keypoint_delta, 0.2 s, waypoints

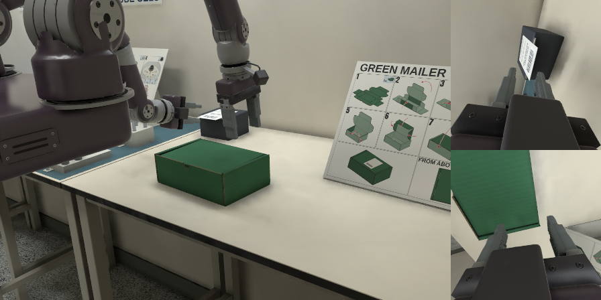R 24 302 1065, 8 99 8, 70 -11 71, 70. L -113 345 1407, 60 27 75, -17 96 -21, 34. Base. Camera 448, -2 32 95, 100 6 0

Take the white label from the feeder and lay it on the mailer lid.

R500500500 L507538509509464511499461498 B500500500
